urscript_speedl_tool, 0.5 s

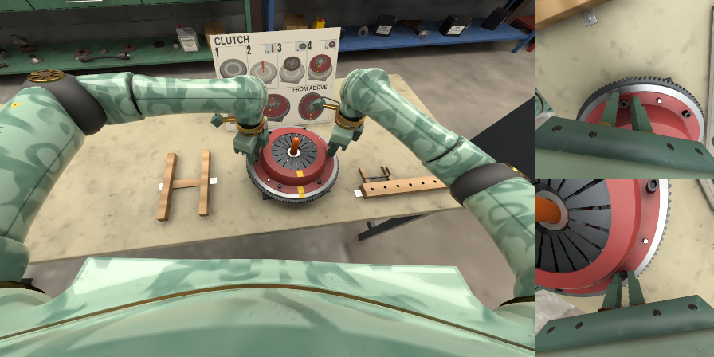R 203 446 352, 0 100 1, 40 -1 92, 12. L -43 447 328, 0 100 0, 39 0 92, 22. Base. Camera 529, 0 87 49, 100 0 0

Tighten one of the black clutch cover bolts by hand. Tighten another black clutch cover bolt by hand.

speedl(in_tool([0.007, 0.012, 0.001, 0.00, 0.00, -2.04]), a=5) # right
rq_move(192) # right
speedl(in_tool([-0.007, -0.011, 0.000, 0.00, -0.01, -2.04]), a=5) # left
rq_move(213) # left
set_base([0.000, 0.000, 0.000])
